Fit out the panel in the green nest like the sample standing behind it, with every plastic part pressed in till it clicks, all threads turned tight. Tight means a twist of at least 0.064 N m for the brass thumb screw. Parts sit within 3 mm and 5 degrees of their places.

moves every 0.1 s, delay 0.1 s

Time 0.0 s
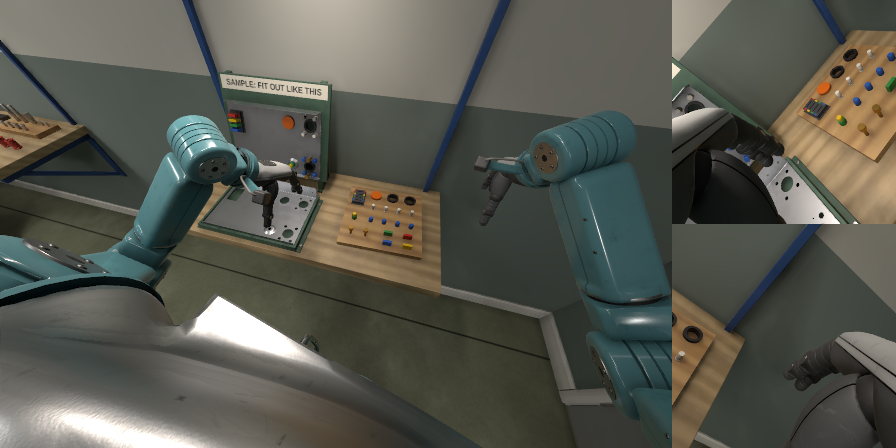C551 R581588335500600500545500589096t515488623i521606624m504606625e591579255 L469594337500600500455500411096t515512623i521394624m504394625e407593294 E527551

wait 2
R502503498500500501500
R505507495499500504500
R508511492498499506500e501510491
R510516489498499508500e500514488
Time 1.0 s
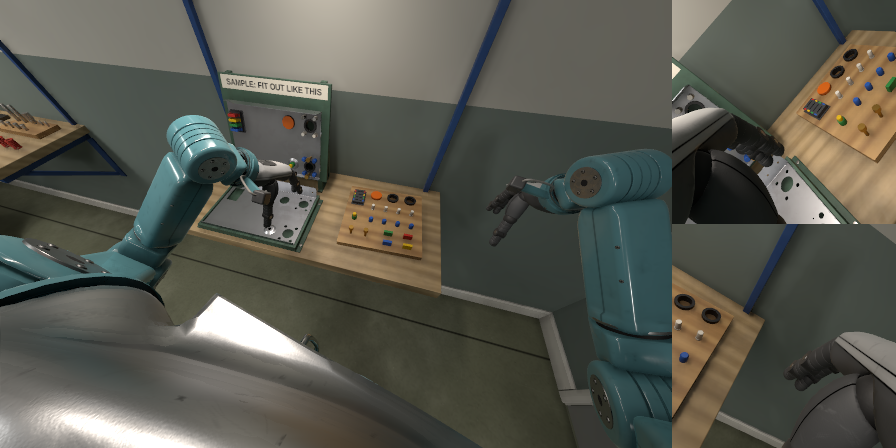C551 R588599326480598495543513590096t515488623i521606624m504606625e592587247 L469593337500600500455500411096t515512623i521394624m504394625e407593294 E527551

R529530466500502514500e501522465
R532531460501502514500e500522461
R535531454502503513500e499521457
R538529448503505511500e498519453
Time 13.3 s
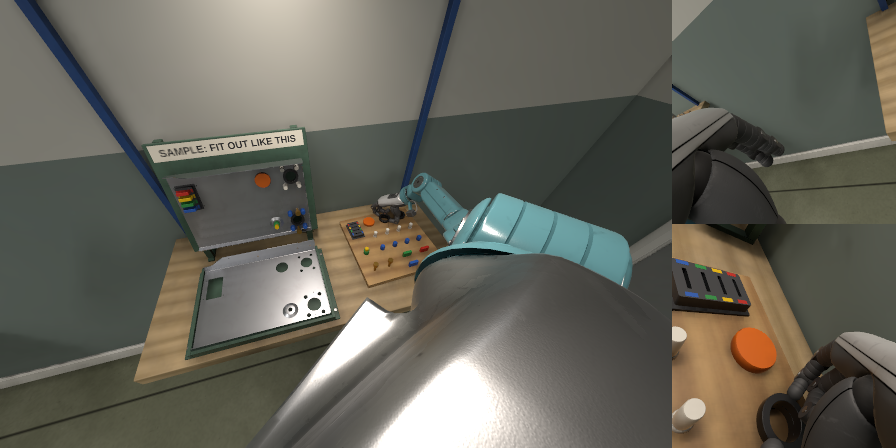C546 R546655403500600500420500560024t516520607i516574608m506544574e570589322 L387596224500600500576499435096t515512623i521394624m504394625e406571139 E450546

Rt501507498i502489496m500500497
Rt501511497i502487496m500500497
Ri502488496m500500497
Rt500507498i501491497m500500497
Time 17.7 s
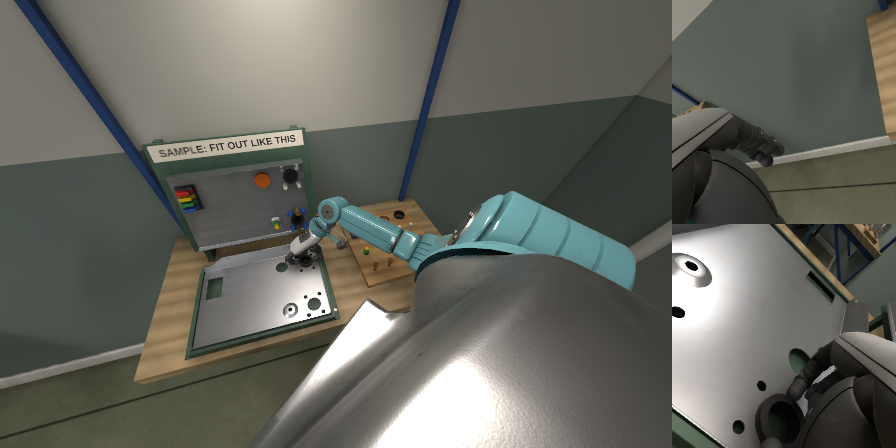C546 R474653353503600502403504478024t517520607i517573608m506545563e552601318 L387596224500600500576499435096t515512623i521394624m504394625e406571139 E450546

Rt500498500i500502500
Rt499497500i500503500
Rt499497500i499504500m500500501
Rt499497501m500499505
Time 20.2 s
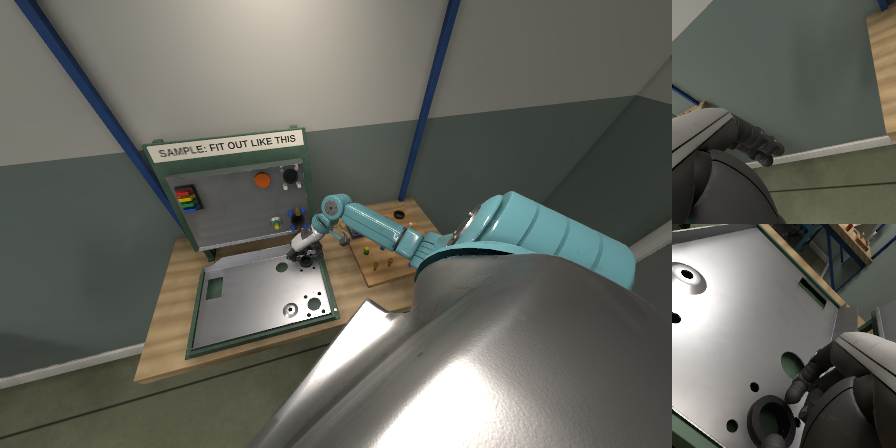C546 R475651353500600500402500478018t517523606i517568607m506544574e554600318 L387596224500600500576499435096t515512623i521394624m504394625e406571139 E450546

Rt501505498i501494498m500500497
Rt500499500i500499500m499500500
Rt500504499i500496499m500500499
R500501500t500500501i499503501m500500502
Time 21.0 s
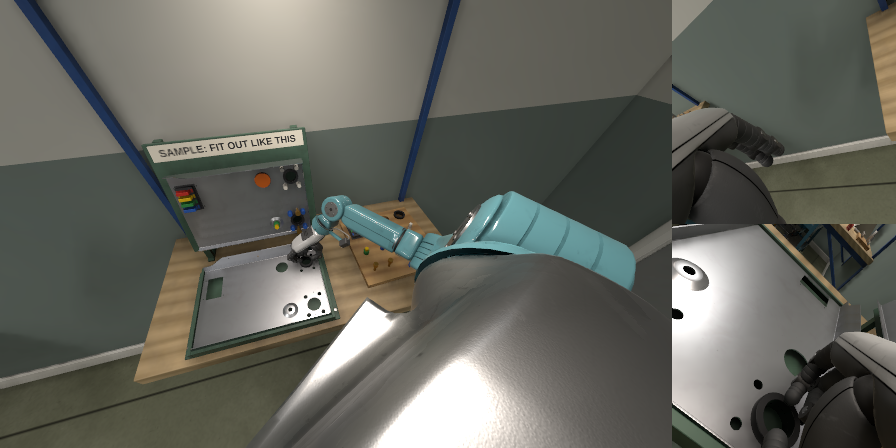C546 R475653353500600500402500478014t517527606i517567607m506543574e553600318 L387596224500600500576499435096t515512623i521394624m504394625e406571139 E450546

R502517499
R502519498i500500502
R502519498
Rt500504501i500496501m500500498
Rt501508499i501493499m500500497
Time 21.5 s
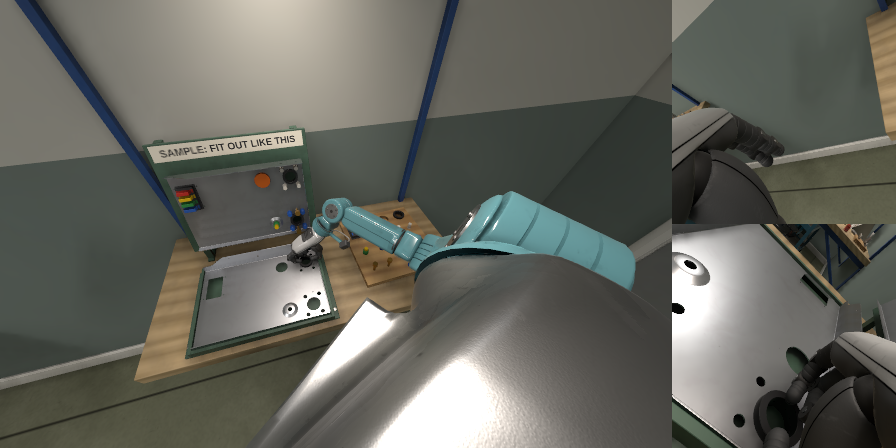C546 R474654354498600501402498478014t517527604i518568605m506543574e553601318 L387596224500600500576500435096t515512623i521394624m504394625e406571140 E450546

Rt501511498i501491498m500500497
R502516498t501509499m500500498e496504494
R502505498t501503502i500499502e498502497
R499493499t498491505i498511504m500500502
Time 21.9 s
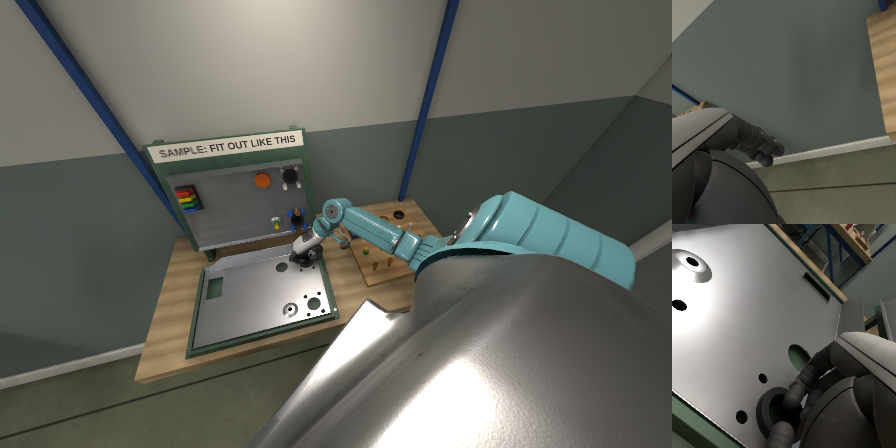C546 R475654354499600501402499478006t517532602i519561603m506543571e552601318 L387596224500600500576500435096t515512623i521394624m504394625e406571139 E450546

R498480499t498485506i497516504
R503470502500503500500t499486503i498515502m500500502
R520472508500507500500m500500502
R535480514500511500500i500502500
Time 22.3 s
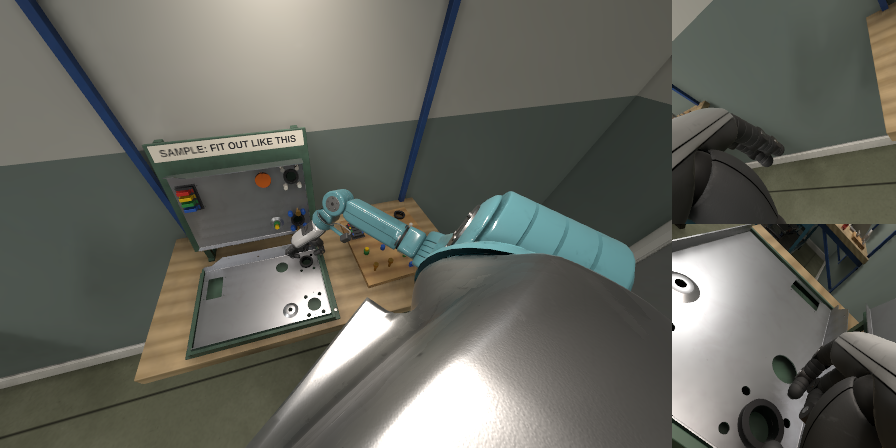C546 R477645354500600500402500481027t515518608i516577607m506543573e555600319 L387596224500600500576500435096t515512623i521394624m504394625e406571139 E450546

R543490520500514500500
R546497523500516500500e529494489
R546500527500517500500
R545501529500517500500
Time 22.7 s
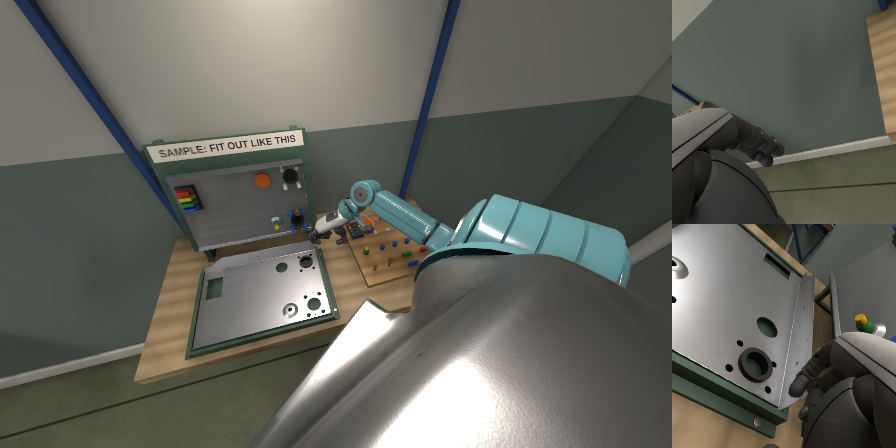C546 R495641363500600500400500502029t516516607i516578607m506543574e568596316 L387596224501600500576499435096t515512623i521394624m504394625e406571139 E450546

R544500530500516500500
R544500530500516499500
R543500530500517499500
R543501529500517500500
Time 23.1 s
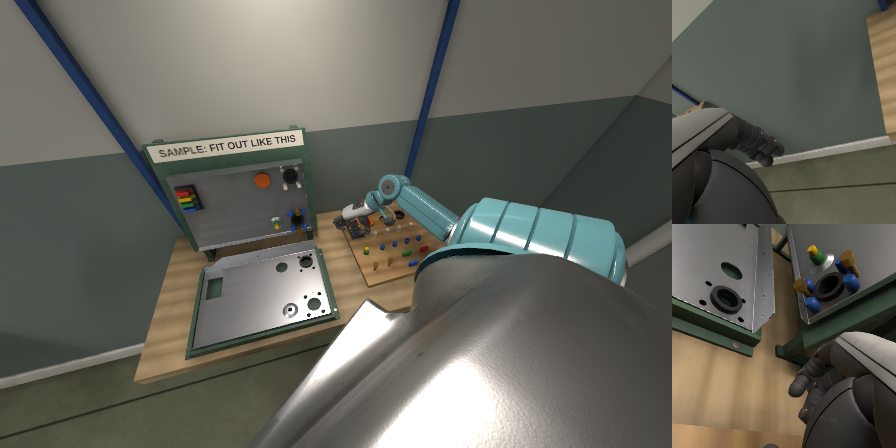C546 R514641376500600500404500527029t516516607i516578607m506543574e576593313 L387596224500600500576500435096t515512623i521394624m504394625e406571139 E450546

R543500530500517500500
R544500530501517499500
R544500530501516499500
R543501529500516499500
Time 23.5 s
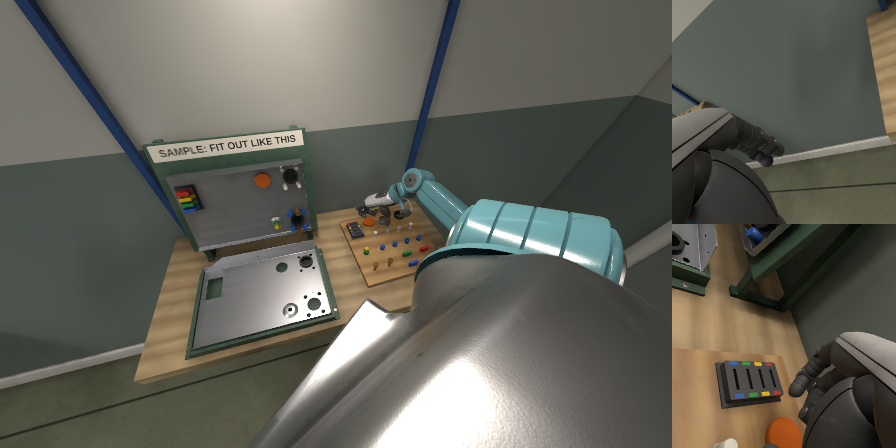C546 R533641389500600500414500550029t516516607i516578607m506543574e579591312 L387596224500600500576500435096t515512623i521394624m504394625e406571139 E450546

R543500530500517500500
R543500530500517500500
R543500530501516499500
R540502528501515499500
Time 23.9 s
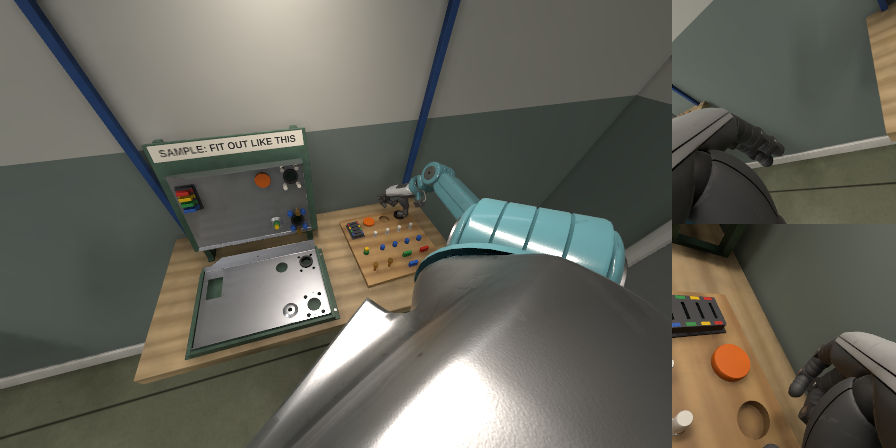C546 R555641403499600500431500572029t516516607i516578607m506543574e579586318 L387596224500600500576500435096t515512623i521394624m504394625e406571139 E450546

R529510519500511499500
R516515511500507499500
R506511505
hold
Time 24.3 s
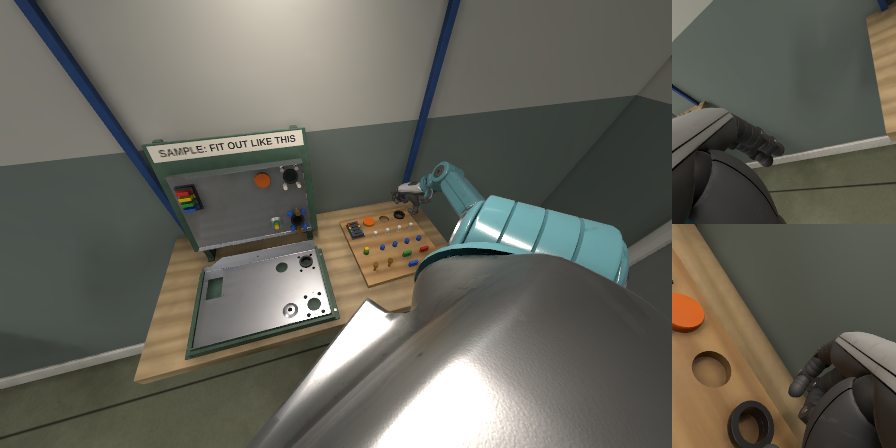C546 R563646409500600500440500580029t516516607i516578607m506543574e576585322 L387596224500600500576499435096t515512623i521394624m504394625e406571139 E450546

hold
hold
R497507498
R494513497
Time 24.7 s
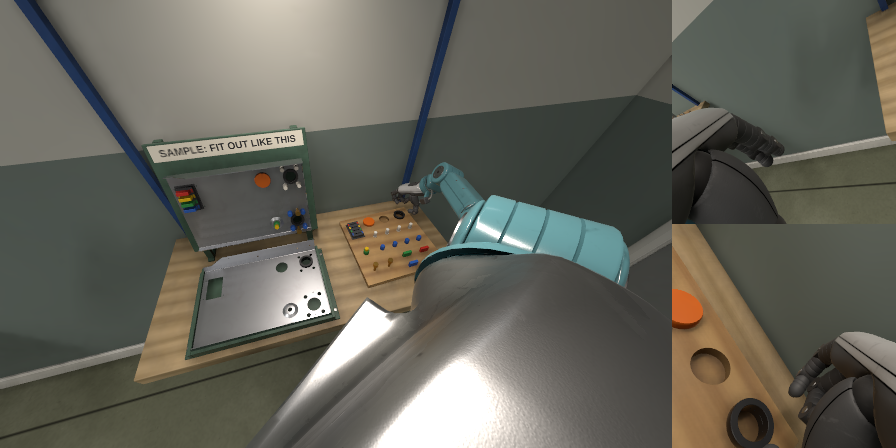C546 R563646409500600500440500580029t516516607i516578607m506543574e576585322 L387596224500600500576500435096t515512623i521394624m504394625e406571139 E450546

R494516497
R496516498
R499513499
R500509500
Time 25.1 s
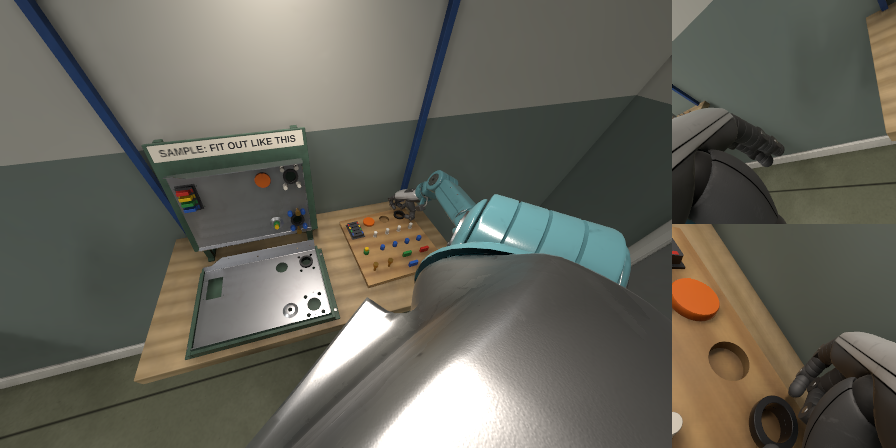C546 R561653408500600500440500580029t516516607i516578607m506543574e574587322 L387596224500600500576499435096t515512623i521394624m504394625e406571139 E450546

R500505500
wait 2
Rt500501499i500497500
Rt501503499i501495500
Rt501505499
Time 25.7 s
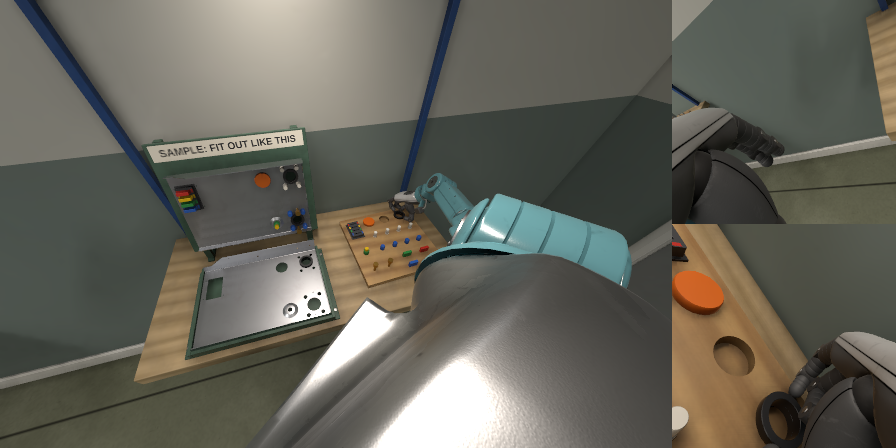C546 R561655408500600500439500580029t516516607i516577607m506543574e572588323 L387596224500600500576499435096t515512623i521394624m504394625e406571139 E450546

Rt501505500i501495500
Ri499501500
Rt500500499i500498499
Rt499502499i500496499m500500498
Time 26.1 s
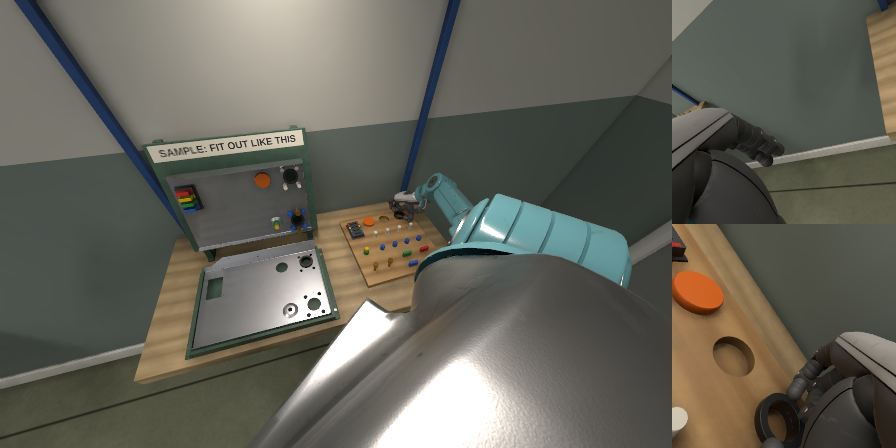C546 R561654408500600500439500580023t517521607i516574608m506543574e572588323 L387596224500600500576499435096t515512623i521394624m504394625e406571139 E450546

Rt500501499m500500497
Rt500502500
Rm500500498
R500499500t500504499i501495499m500500498
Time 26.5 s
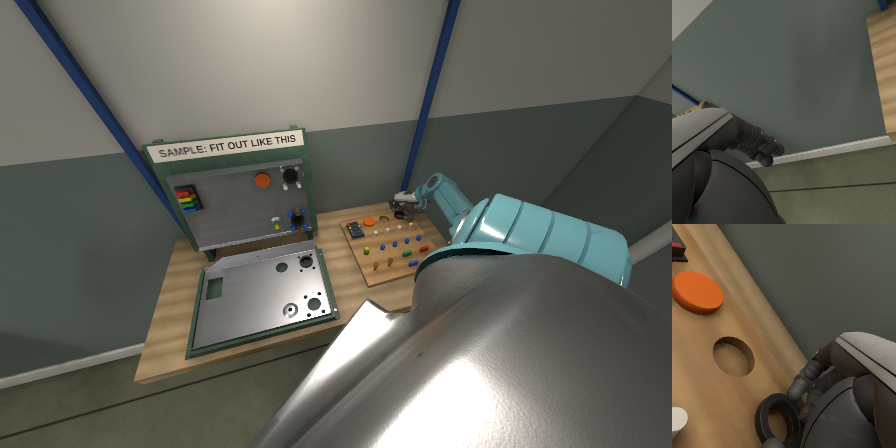C546 R561654408500600500440500580023t516520606i517573608m506543572e572588323 L387596224500600500576499435096t515512623i521394624m504394625e406571139 E450546

R500492500
R500482499
R497471495500498500500
R491466489500495500500
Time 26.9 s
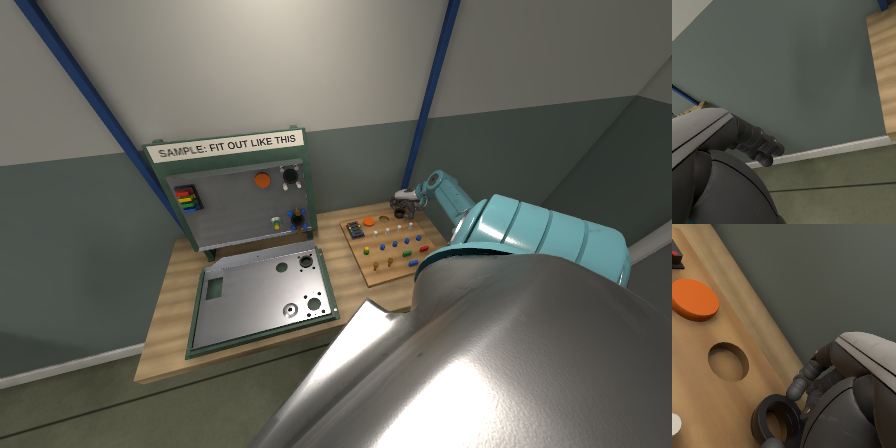C546 R561651408500600500439500580023t516520607i517573608m506543570e574587321 L387596224500600500576499435096t515512623i521394624m504394625e406571139 E450546

R480476477500491500500t501506499i501493498m500500498
R470491465500488500500
R465499459500486501500t500507498i501492497m500501498
R464500458500485501500
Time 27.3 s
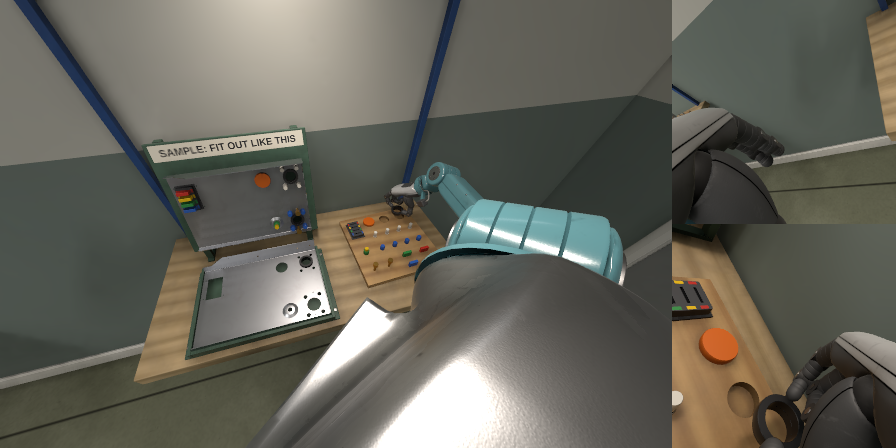C546 R551641396501600501429500570023t517520607i517572608m506543568e583589310 L387596224500600500576499435096t515512623i521394624m504394625e406571139 E450546

R464501458499485501500t500509497i501491497m500500498
R464501459499485500500
R465501459499485500500
R465501458499485501500t500511497i501489496m500501499
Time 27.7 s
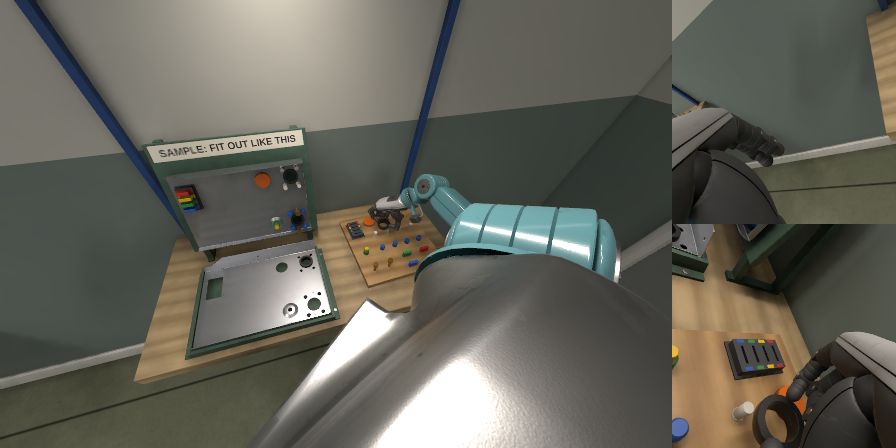C546 R536641378501600501415501552023t517520607i517572608m506544566e585592302 L387596224500600500576499435096t515512623i521394624m504394625e406571139 E450546

R464500458499485501500
R464500459500485501500t500512497i502488496m500501498
R465500459500485501500
R465501459499485500500t501513496i502487495m500500498
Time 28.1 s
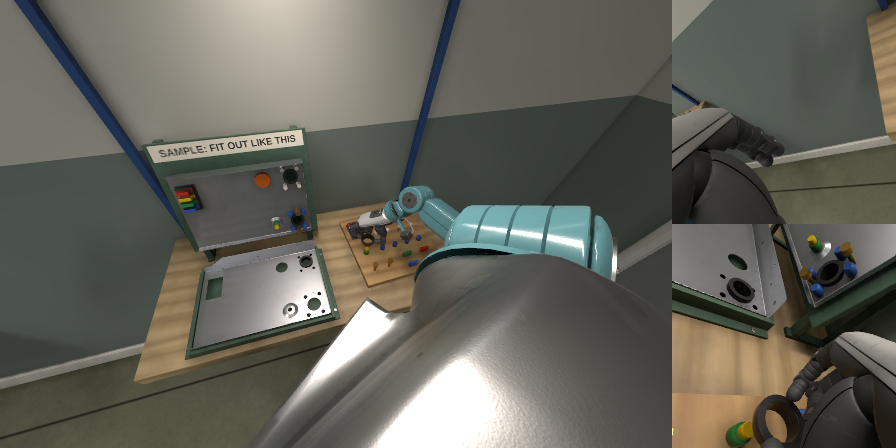C546 R520641361500600501405500532024t516520607i517572608m506545565e586594297 L387596224500600500576499435096t515512623i521394624m504394625e406571139 E450546

R465500459499485500500e494506498
R464500459500485501500e492507499
R465500459500485501500e491507501
R465500459499485500500e488508504
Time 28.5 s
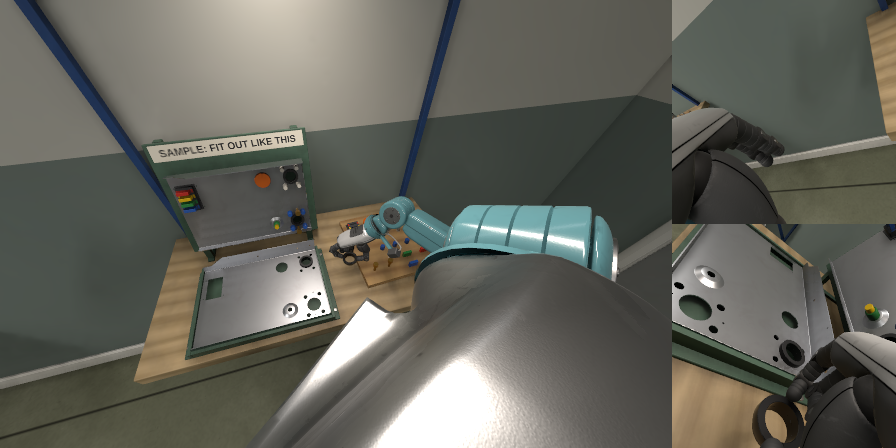C546 R505641342500600501401500510024t517520607i517572608m506545563e583596297 L387596224500600500576499435096t515512623i521394624m504394625e406571139 E450546

R465500459499485500500e485509505
R465501460500485500500e483511505
R467505462500486501500e481512503
R471511466499489501500e480513499
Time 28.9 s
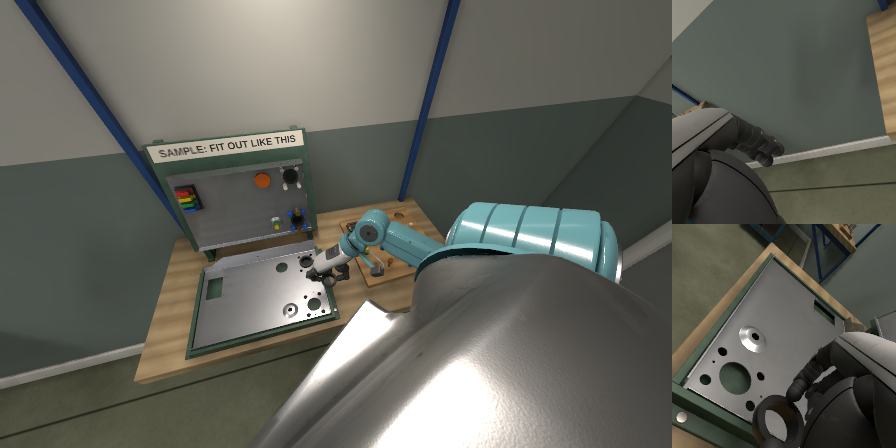C546 R490641325500600501401501488024t517520607i517572608m506545563e575601298 L387596224500600500576499435096t515512623i521394624m504394625e406571139 E450546

R482519479499493500500
R494523492
R500515499500499500500
R501505500
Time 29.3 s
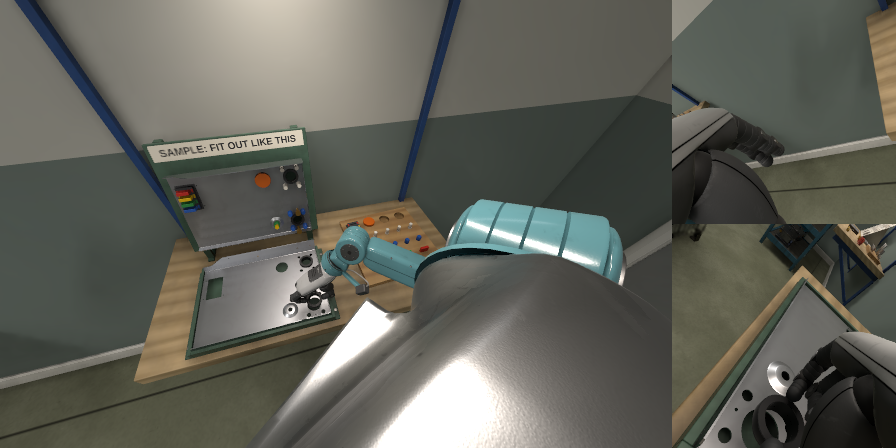C546 R484649317501600500402501479024t517520607i517572608m506545563e572604297 L387596224500600500576499435096t515512623i521394624m504394625e406571139 E450546

hold
hold
R498503502497500501500
R497505502494500502500
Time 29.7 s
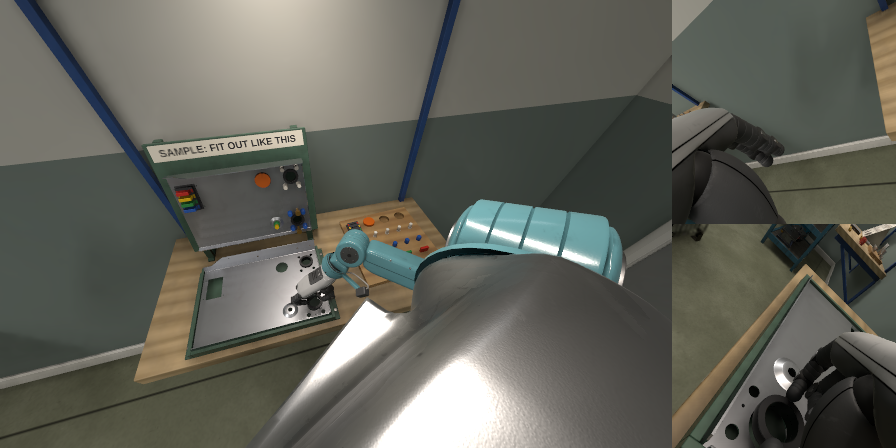C546 R484650317500600500402500479024t517520607i517572608m506545563e572604297 L387596224500600500576500435096t515512623i521394624m504394625e406571139 E450546

R498505502
R499505501
R500505500
R500504500
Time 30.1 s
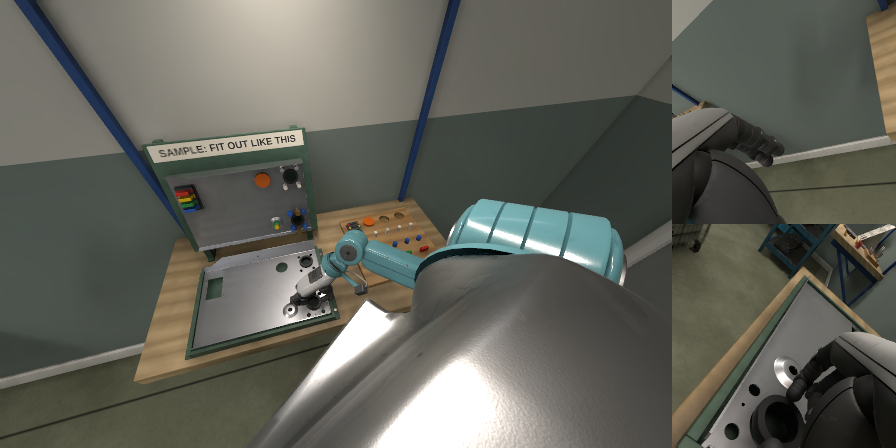C546 R483652318499600495402498479024t517520607i517572608m506545563e571604298 L387596224500600500576499435096t515512623i521394624m504394625e406571139 E450546

hold
hold
hold
hold
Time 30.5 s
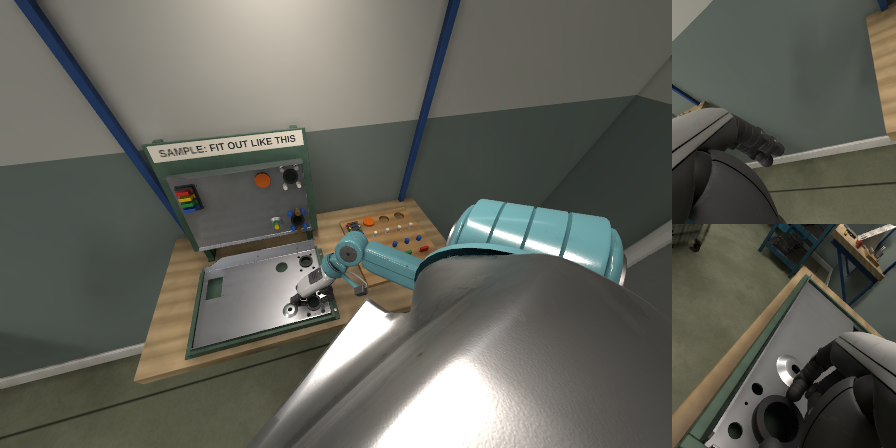C546 R483653318499600495402498479024t517520607i517572608m506545563e570604298 L387596224500600500576500435096t515512623i521394624m504394625e406571139 E450546

Rt499507498i501494498
Rt501500500i500499500
Rt500499500i500501500
Rt500498500i500502500
Rt499497500i499503500
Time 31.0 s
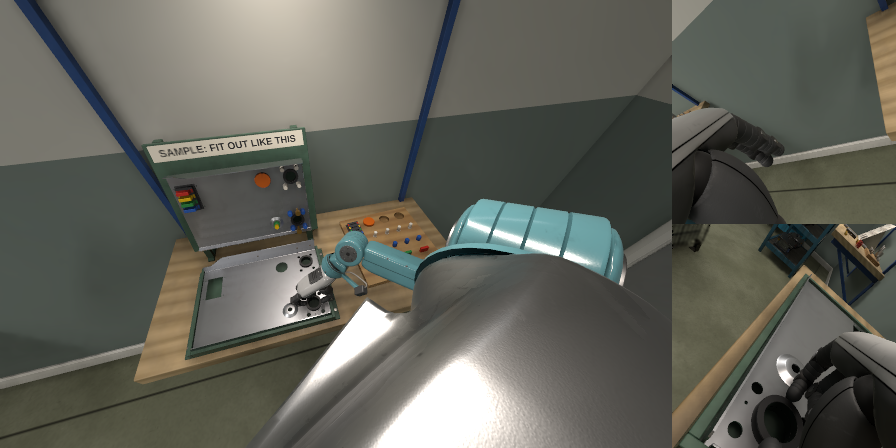C546 R483653318499600495402498479025t518519607i517573608m506545563e570604297 L387596224500600500576499435096t515512623i521394624m504394625e406571139 E450546

Rt499496500i499506500m500499505
Rt499497500m500498507
Rm500499507
Rt499500500m500500506
